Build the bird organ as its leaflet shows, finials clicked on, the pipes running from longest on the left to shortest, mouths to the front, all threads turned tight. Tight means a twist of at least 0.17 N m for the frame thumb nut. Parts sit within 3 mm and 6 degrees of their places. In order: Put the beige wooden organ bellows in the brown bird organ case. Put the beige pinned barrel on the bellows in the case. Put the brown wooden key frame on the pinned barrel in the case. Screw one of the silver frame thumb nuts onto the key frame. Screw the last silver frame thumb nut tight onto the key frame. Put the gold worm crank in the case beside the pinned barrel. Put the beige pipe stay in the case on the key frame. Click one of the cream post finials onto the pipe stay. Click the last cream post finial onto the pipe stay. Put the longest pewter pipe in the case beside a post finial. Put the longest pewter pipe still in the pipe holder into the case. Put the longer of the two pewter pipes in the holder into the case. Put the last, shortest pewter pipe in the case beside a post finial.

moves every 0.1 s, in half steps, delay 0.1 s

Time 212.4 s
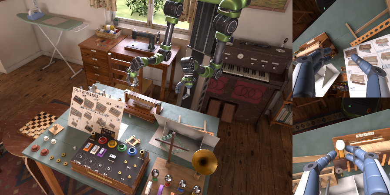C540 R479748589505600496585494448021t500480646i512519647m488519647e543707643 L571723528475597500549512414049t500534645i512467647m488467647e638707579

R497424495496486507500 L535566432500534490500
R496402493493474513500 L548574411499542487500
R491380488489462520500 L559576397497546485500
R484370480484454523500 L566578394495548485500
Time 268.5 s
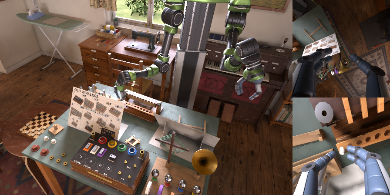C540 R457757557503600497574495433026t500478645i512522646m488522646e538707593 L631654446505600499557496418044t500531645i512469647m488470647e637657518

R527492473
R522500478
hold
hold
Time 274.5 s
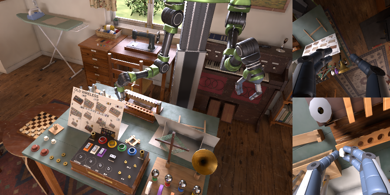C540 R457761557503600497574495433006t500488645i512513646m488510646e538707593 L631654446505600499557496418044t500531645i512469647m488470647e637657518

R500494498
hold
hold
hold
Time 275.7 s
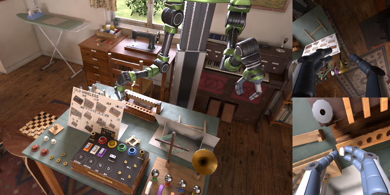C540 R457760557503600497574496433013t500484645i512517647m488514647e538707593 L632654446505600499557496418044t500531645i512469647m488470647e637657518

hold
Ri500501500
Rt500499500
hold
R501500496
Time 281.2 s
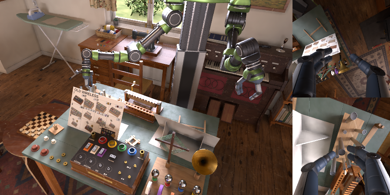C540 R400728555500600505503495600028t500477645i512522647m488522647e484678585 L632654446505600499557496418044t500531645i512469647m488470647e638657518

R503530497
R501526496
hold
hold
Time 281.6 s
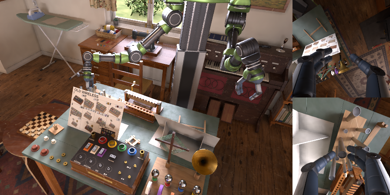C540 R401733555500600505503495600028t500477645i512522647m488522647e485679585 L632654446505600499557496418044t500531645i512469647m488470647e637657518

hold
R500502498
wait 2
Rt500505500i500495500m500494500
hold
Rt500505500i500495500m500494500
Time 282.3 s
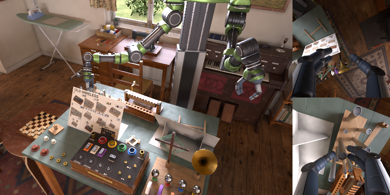C540 R401734555500600504503496600026t500478645i512521647m488521647e485679586 L632654446505600499557496418044t500531645i512469647m488470647e638657518

Rt500505500i500495500m500494500
Rt500505500i500495500m500494500
Rt500505500i500495500m500494500
Rt500501499i500499499m500498499
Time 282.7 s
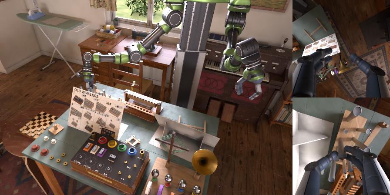C540 R401734555500600504503496600014t500484646i512515647m488515647e485679586 L632654446505600499557496418044t500531645i512469647m488470647e637657518

Rt500505498i500497499m500496498
Rt500509496i500494497m500493496
Rt500510496i500493497m500492497
R500488498
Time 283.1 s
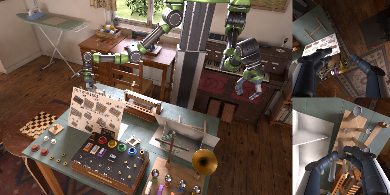C540 R401734555500600505503495600012t500485645i512514647m488514647e485679586 L631654446505600499557496418044t500531645i512469647m488470647e637657518

R500466498m500492497
R500444498
R501430496
R505422489498500501500
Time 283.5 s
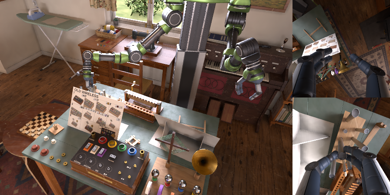C540 R401730555500600504503496600011t500485645i512514646m488513647e485679586 L631654446505600499557496418044t500531645i512469647m488470647e638657518

R510414476494500507500
R524406460489500512500
R543396450484500515500
R564392447482500514500
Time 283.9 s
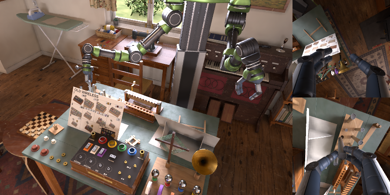C540 R402715552496600501503499600011t500485645i512514646m488513647e486680585 L631654446505600499557496418044t500531645i512469647m488470647e638657518

R582392449482500514500
R601404456485500511500
R615418466488500509500
R627436475491502504500
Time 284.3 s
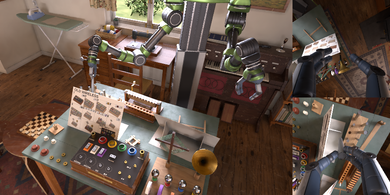C540 R414696544487599491503509600011t500485645i512514646m488513647e494686583 L632654446505600499557496418044t500531645i512469647m488470647e638657518

R637452485494506501500
R644472493497512495500
R646490498500516492500
R647508496505520489500
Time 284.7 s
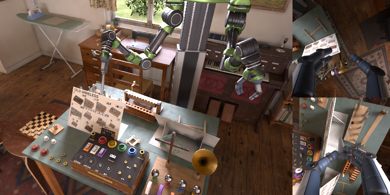C540 R437687541485598487505514599011t500485645i512514646m488513647e505694583 L631654446505600499557496418044t500531645i512469647m488470647e637657518

R646524491508524485500
R643536485510526484500
R639544477510524484500
R636548471510518486500
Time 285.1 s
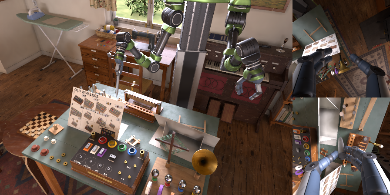C540 R462689540490599492519510598011t500485645i512514646m488513647e521701585 L632654446505600499557496418044t500531645i512469647m488470647e637657518

R633552466509512488500
R634554464511506488500
R632556463511498490500
R632558461512488493500
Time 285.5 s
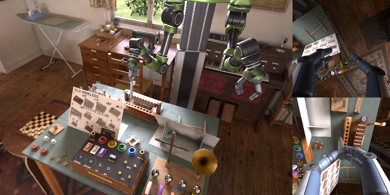C540 R485697536497600498528503596011t500485645i512514646m488513647e536706588 L632654446505600499557496418044t500531645i512469647m488470647e637657518

R629562461512480495500
R619558458509472496500
R603554456507466496500
R577546461505470497500
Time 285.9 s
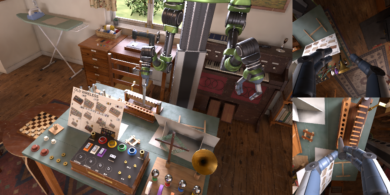C540 R507707529499600505518495598011t500485645i512514646m488513647e546707594 L632654446505600499557496418044t500531645i512469647m488470647e637657518

R545542474503480497500
R520532484
R506520493
hold
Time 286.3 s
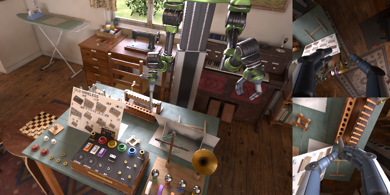C540 R517714525500600507505493600011t500485645i512514646m488513647e548708597 L632654446505600499557496418044t500531645i512469647m488470647e637657518

hold
hold
hold
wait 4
R501504496498494500500
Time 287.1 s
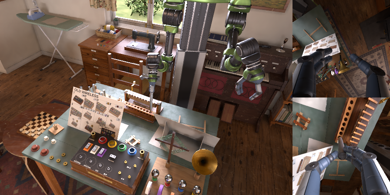C540 R517715525500600507504493600011t500485645i512514646m488513647e548708597 L632654446505600499557496418044t500531645i512469647m488470647e637657518

R501504496498490500500
R502506499498486500500
R502506499498486500500
R502506499498488500500
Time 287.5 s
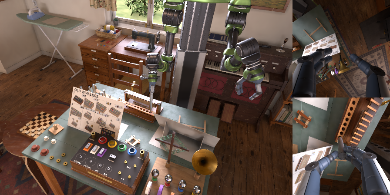C540 R517715525500600506499494600011t500485645i512514646m488513647e548708598 L632654446505600499557496418044t500531645i512469647m488470647e637657518

R500506498498490500500
R500518498
R500530498
R503540497
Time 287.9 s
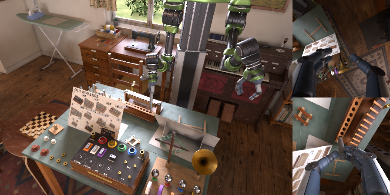C540 R518716525500600505493495600011t500485645i512514646m488513647e549708599 L632654446505600499557496418044t500531645i512469647m488470647e637657518

R501542496
R501538496
R500532498
R500524498
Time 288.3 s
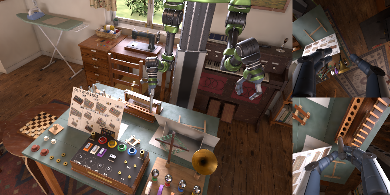C540 R518723525500600505493495600011t500485645i512514646m488513647e551708602 L632654446505600499557496418044t500531645i512469647m488470647e637657518

R501520496
R501520496
R501520496
R500518498
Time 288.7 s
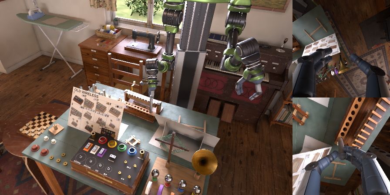C540 R518726525500600505493495600011t500485645i512514646m488513647e551708604 L632654446505600499557496418044t500531645i512469647m488470647e637657518

R500516498
R500514498
R501514496
hold
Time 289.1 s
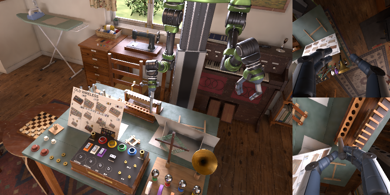C540 R518728525500600505493495600011t500485645i512514646m488513647e552708605 L632654446505600499557496418044t500531645i512469647m488470647e637657518

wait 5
R500504498
hold
hold
Rt500504498i500497499m500496498
Rt500499500i500499500m500499500
Rt500499500i500501500m500501500
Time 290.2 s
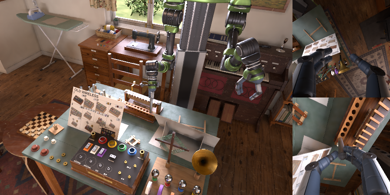C540 R518729525500600505493495600012t500485645i512514646m488514647e552708605 L632654446505600499557496418044t500531645i512469647m488470647e637657518

Rt500498500i500503500m500503500
Rt500497500i500504500m500504500
Rt500494500i500506500m500507500
Ri500505500
hold
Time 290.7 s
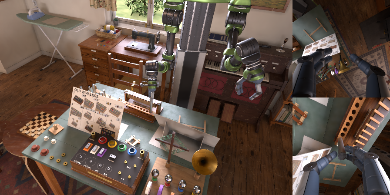C540 R518729525500600505493495600020t500480645i512518646m488518647e552708605 L632654446505600499557496418044t500531645i512469647m488470647e637657518

hold
hold
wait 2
R501492496
R501470496
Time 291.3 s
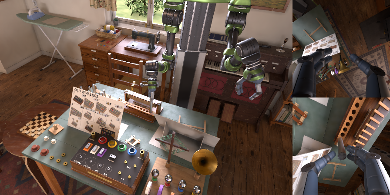C540 R518729525500600505493495600027t500477645i512521646m488522647e552708605 L632654446505600499557496418044t500531645i512469647m488470647e637657518

R488446499
R464432504
R429434512500502500500
R397444519502504500500
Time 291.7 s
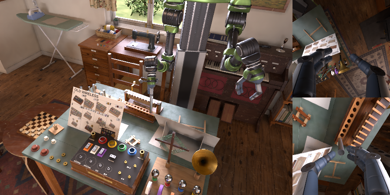C540 R514719525500600504493496600027t500477645i512521646m488522647e550708601 L632654446505600499557496418044t500531645i512469647m488470647e637657518

R373460523502504500500
R363472525502504500500
R358484526500504502500
R356492526500504502500
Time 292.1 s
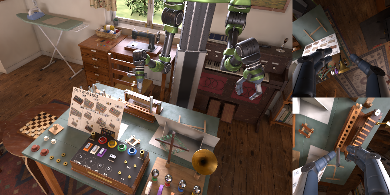C540 R490712530501600505496495600027t500477645i512521646m488522647e539706590 L632654446505600499557496418044t500531645i512469647m488470647e637657518

R356498528500504502500
R356502528
R358506528500504500500
R358510526500504502500
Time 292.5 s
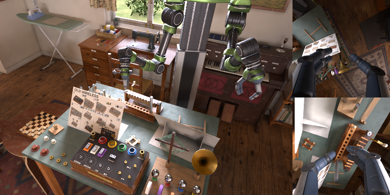C540 R468711535501600504498496600027t500477645i512521646m488522647e529704586 L632654446505600499557496418044t500531645i512469647m488470647e637657518

R358516526500504502500
R358522526501504502500
R360532527501504502500
R364542525500504502500
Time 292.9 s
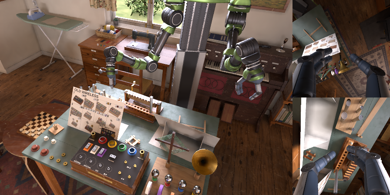C540 R444714540501600505500495600027t500477645i512521646m488522647e514699583 L631654446505600499557496418044t500531645i512469647m488470647e637657518

R380554521500504502500
R406564517500504502500
R438566510
R469558503
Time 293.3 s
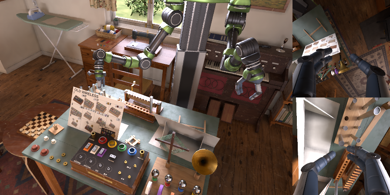C540 R424723544501600505502495600027t500477645i512521646m488522647e502692583 L631654446505600499557496418044t500531645i512469647m488470647e637657518

R488540497
R499522496
hold
hold
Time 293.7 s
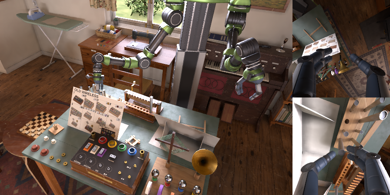C540 R421729544500600504502496600027t500477645i512521646m488522647e501692583 L632654446505600499557496418044t500531645i512469647m488470647e637657518

hold
R500502498
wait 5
R501500496
hold
hold
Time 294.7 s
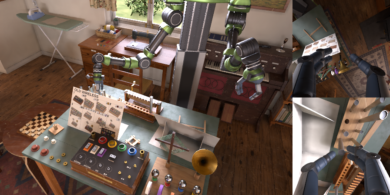C540 R422729544500600504502496600027t500477645i512521646m488522647e501692583 L632654446505600499557496418044t500531645i512469647m488470647e637657518

R507512497
R511524496
R511534496
R507536497
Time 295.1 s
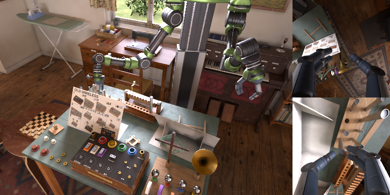C540 R422731544500600504502496600027t500477645i512521646m488522647e502692584 L631654446505600499557496418044t500531645i512469647m488470647e637657518

R503532497
R500526498
hold
R500510498
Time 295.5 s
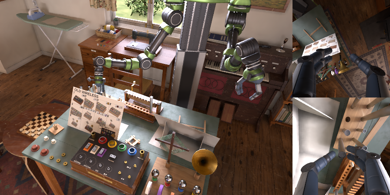C540 R423736544500600504502496600027t500477645i512521646m488522647e503693584 L632654446505600499557496418044t500531645i512469647m488470647e637657518

hold
hold
hold
Rt500503501i500497501m500495500
Rt500504501i500496501
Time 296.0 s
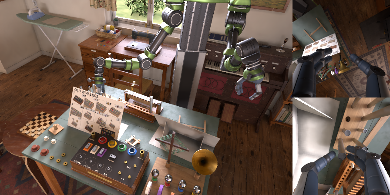C540 R423737544500600504502496600027t500477645i512521646m488522647e503693584 L632654446505600499557496418044t500531645i512469647m488470647e637657518

Rt500504500i500495500m500494500
Rt500506500i500494500m500494500
Rt500506500i500494500m500494500
Rt500505500i500494500m500494500
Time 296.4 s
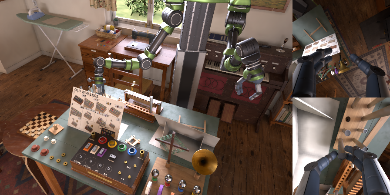C540 R423737544500600504502496600015t500483646i512516647m488515647e503693584 L631654446505600499557496418044t500531645i512469647m488470647e637657518

Rt500500499i500494500m500499500
Rt500504498i500497498m500497498
Rt500508496i500496497m500494497
Rt500510497
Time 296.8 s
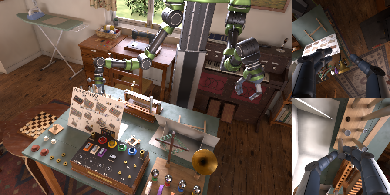C540 R423737544500600504502496600012t500484646i512512647m488513647e503693584 L632654446505600499557496418044t500531645i512469647m488470647e637657518

R501496496t500508497 L499506496500500502500
R501476496i500495499m500494498 L482520514496498507500
R501452496t500507498m500493498 L463536536492494515500
R500432498 L440556564487492522500
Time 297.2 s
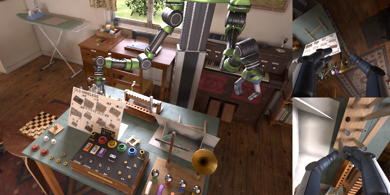C540 R423735544500600504502496600010t500485645i512513647m488514647e503693584 L630655447503600498558496418044t500531645i512469647m488470647e637658519

R504424499t500508497m500492497 L425570581485490529500
R520414494t500509497i500493497 L416580593486490534500
R544410490t500510496m500491496 L413582597487490538500
R581414480502502499500m500491497 L413582597489492538500
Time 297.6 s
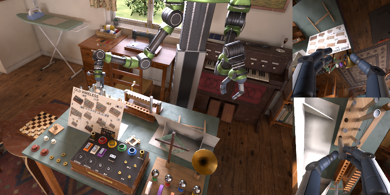C540 R424721544500600504502496600010t500485645i512512647m488513647e502692583 L616666462486598488563499422044t500531645i512469647m488470647e635674530

R613426475 L415582597490494541500
R636444471 L416582595494494542500
R647456471 L417582598498496543500
R651470470 L415580597502496544500
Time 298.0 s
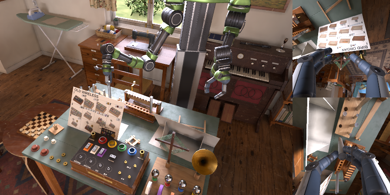C540 R443708540500600505503495600010t500486645i512512647m488513647e509696582 L601680479464591481565510425044t500531645i512469647m488470647e636690548

R651480468 L415582599506496543500
R653488468502500499500 L415582599511496542500
R653496468 L417582600514496538500
R653502468 L417582598518496537500
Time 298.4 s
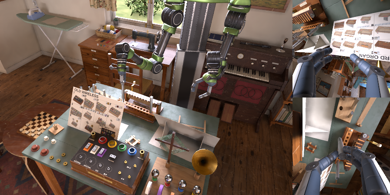C540 R469704536499600506503494600010t500486645i512512647m488513647e523702583 L585693497443580483562528427044t500531645i512469647m488470647e641700567

R654510467 L417582600521496534500
R651520468 L417584600524494528500
R647530469 L418584602525494524500
R625546474500502498500 L418584602526492519500
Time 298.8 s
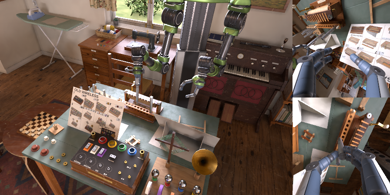C540 R495706531499600506503494600010t500486645i512512647m488513647e538706588 L570706514429570489557548433044t500531645i512469647m488470647e647705581

R597558480 L420584602527490517500
R559560487 L426578596524488510500
R529552492500500498500 L434572587523488506500
R510534494 L447556566516490504500
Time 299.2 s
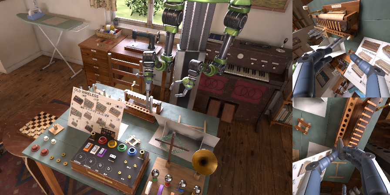C540 R511714528500600507504493600010t500486645i512512647m488513647e547708597 L557720532424565494557562445044t500531645i512469647m488470647e651707589

L465542545512494503500
L482524523
L494512509
hold
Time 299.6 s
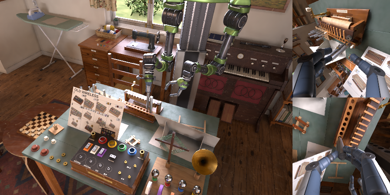C540 R511717528500600507504493600010t500486645i512512647m488513647e549708599 L551726540423564496558566452044t500531645i512469647m488470647e651707592

L500504498500500498500
hold
hold
L500504498500500500500
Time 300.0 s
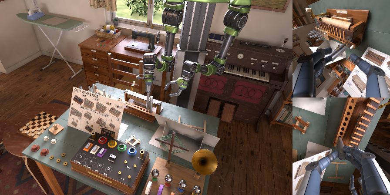C540 R511717528500600507504493600010t500486645i512512647m488513647e549708599 L551726540424564496558566452044t500531645i512469647m488470647e651707592

hold
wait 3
L501504496
L500506492
hold
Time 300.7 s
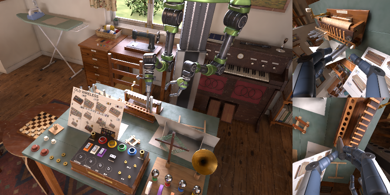C540 R511717528500600507504493600010t500486645i512512647m488513647e549708599 L551726541424564495558566452044t500531645i512469647m488470647e651707592

hold
L501504496
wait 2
R500504498500496500500t500509497m500490496
R500506498500494500500
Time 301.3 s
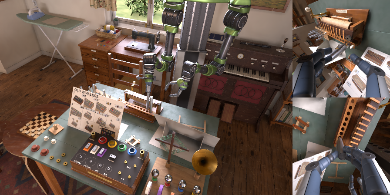C540 R511717528500600507504493600010t500486645i512512647m488513647e549708599 L551726540424564495558566452044t500531645i512469647m488470647e651707591

R500508498500492498500
R500510498500492498500
R500518498
R503530497
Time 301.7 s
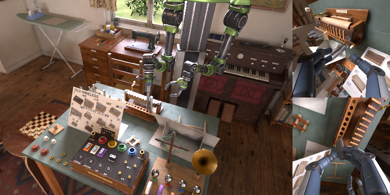C540 R511718528501600507500493600010t500485645i512512646m488513647e549708599 L551726540424564495558566452044t500531645i512469647m488470647e651707591

R503540497
R501542496
R500538498
R500532498
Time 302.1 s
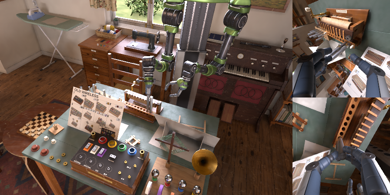C540 R512723528501600507498493600010t500485645i512512646m488513647e550708601 L551726540424564495558566452044t500531645i512469647m488470647e651707591

R501526496
R501520496
R501520496
R500518498
